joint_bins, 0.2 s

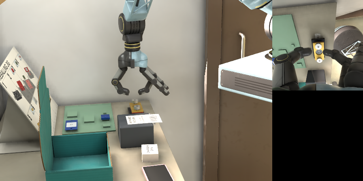R joints -66 47 -49 119 56 41 112, 563 256 79, 0 0 -100, -68 -74 0, 32, tips 0 -29 158, 30 125 157, 0 26 160, -30 124 157. Torso joints 586. Camera -705 1350 642, 72 -62 -31, -66 -75 -3

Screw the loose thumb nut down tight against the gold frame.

138 120 142 129 114 118 66 55 128 128 128 128 128 128 128 128 128 128 128 128 128
